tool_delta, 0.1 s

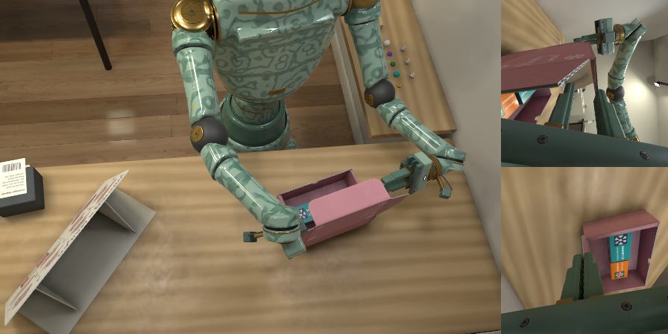R 174 1050 290, 26 96 11, -38 -1 93, 2. L 431 1032 438, -92 0 -38, -14 -93 33, 27. Base. Camera 1243, 6 91 42, 100 -7 0

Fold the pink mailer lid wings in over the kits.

R499500500500500500498 L507508471512508462500 B500500500
